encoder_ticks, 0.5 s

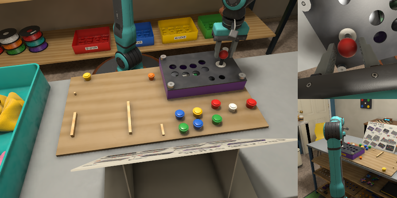R joints -20 0 102 0 78 -133, 617 212 122, 0 0 -100, -46 -89 0, 43. Camera 1074 -308 610, -61 25 -75, 45 89 -6
1818,2053,3203,2050,2935,539,43

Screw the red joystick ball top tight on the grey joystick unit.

1819,2055,3201,2051,2939,175,43
